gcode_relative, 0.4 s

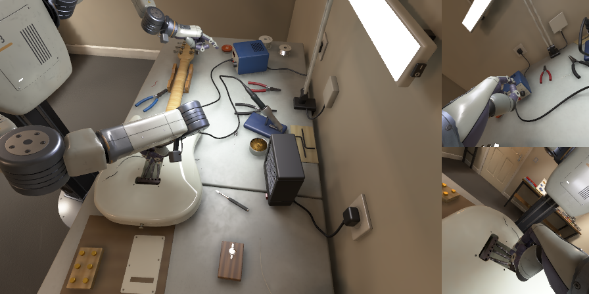R 461 -61 100, -17 -3 -98, -96 -20 17, 0, tips 21 44 80, 17 48 124, 6 43 74, -10 40 66, -22 39 60. L 430 465 138, 32 19 -93, -79 -48 -37, 0, tips 33 -78 94, 29 -110 121, 5 -40 64, -10 -37 59, -22 -37 54. Base. Camera 791 -405 716, -19 58 -79, 95 31 0

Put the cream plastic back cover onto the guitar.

T1 G91 G1 X28.0 Y-76.8 Z5.3 A-0.9 B-2.9 C-24.4 S0.0
